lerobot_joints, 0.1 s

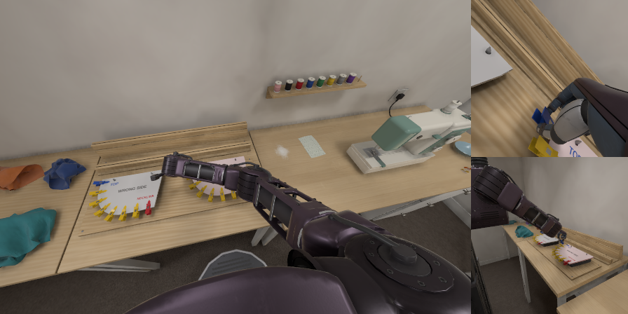R joints 50 -5 -74 65 13 -72 66, 532 141 75, 0 -2 -100, 100 10 0, 5, tips 12 27 104, 13 52 105, 6 38 53, -8 36 47, -18 35 43. Torso joints 767. Base. Head -12 53. Camera 124 -16 672, 58 -12 -80, -21 -98 0
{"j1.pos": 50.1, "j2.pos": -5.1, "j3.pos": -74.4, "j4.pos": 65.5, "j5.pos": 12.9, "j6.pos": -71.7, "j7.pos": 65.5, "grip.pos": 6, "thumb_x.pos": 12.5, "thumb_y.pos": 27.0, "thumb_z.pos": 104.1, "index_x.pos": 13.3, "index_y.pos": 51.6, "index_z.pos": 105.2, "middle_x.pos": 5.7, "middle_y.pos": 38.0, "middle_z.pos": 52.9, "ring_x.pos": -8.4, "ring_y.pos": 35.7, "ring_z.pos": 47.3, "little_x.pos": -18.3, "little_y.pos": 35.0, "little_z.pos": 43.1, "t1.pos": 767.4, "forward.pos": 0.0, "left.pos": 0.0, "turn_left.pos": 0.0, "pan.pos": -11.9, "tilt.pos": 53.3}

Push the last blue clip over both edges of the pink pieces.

{"j1.pos": 53.8, "j2.pos": -9.2, "j3.pos": -79.0, "j4.pos": 52.9, "j5.pos": 15.8, "j6.pos": -65.7, "j7.pos": 72.5, "grip.pos": 0, "thumb_x.pos": 14.0, "thumb_y.pos": 38.2, "thumb_z.pos": 100.9, "index_x.pos": 14.8, "index_y.pos": 40.2, "index_z.pos": 101.5, "middle_x.pos": 5.7, "middle_y.pos": 38.0, "middle_z.pos": 52.8, "ring_x.pos": -8.5, "ring_y.pos": 35.6, "ring_z.pos": 47.5, "little_x.pos": -17.9, "little_y.pos": 34.9, "little_z.pos": 43.7, "t1.pos": 767.9, "forward.pos": 0.0, "left.pos": 0.1, "turn_left.pos": 0.0, "pan.pos": -11.8, "tilt.pos": 53.3}
